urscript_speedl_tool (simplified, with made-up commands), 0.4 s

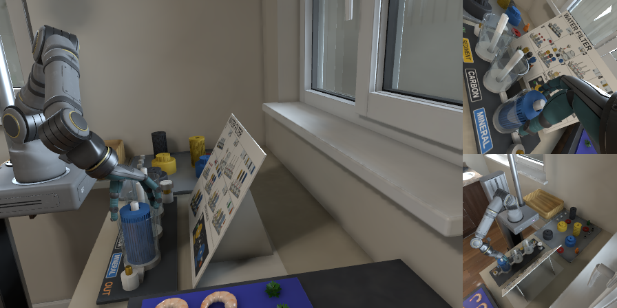R -219 311 656, 1 100 -1, 78 0 62, 75, tips 12 -5 105, 18 84 106, 3 83 106. Base. Camera 449, -2 29 96, 100 5 0

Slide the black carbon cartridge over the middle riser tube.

speedl(in_tool([0.005, 0.004, -0.037, 0.00, 0.00, 0.00]), a=5)
rq_move(7)
set_thumb([0.000, 0.000, 0.000])
set_index([0.000, 0.000, 0.000])
set_middle([0.002, -0.002, 0.000])
set_base([0.000, 0.000, 0.000])
